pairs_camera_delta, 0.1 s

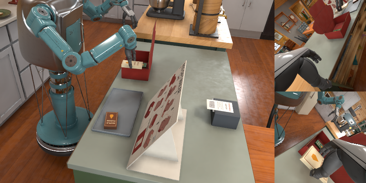R -31 -157 1332, 9 84 54, 11 -55 83, 53, tips 14 8 125, 21 76 125, 4 76 125. L -60 -474 1772, -4 83 56, -79 -37 49, 75, tips 15 -2 124, 21 -92 126, 4 -92 125. Base. Camera 739, 4 -83 -56

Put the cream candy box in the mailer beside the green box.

R: position x=+7 y=-33 z=+43 rotation rx=+0.2 ry=+1.1 rz=+0.2 grip=-15 thumb thumb_x=+0 thumb_y=+13 thumb_z=+0 index index_x=+0 index_y=-8 index_z=-1 middle middle_x=+0 middle_y=-5 middle_z=-1 | L: position x=+0 y=+0 z=+0 rotation rx=-0.1 ry=+0.0 rz=+0.0 middle middle_x=+0 middle_y=+0 middle_z=+0
